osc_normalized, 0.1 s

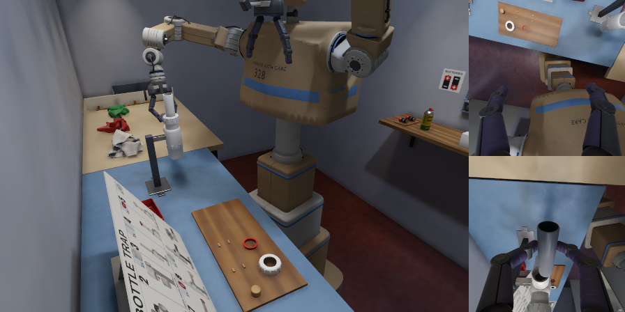R 360 -342 198, 6 26 -96, -97 25 0, 24, tips 0 -20 145, 0 21 146. L 255 126 471, 0 0 -100, 0 -100 0, 126, tips 0 75 146, 0 -74 147. Base. Camera 840 705 592, -55 -70 -46, -77 63 -3

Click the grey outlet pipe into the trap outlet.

[0.015, 0.018, -0.005, 0.000, 0.000, 0.000, 0.85, 0.000, 0.000, 0.000, 0.000, 0.000, 0.000, 0.000, 0.000, 0.000, 0.000, 0.000, 0.000, -1.00, 0.000, 0.000, 0.000, 0.000, 0.000, 0.000, 0.000, 0.000, 0.000]
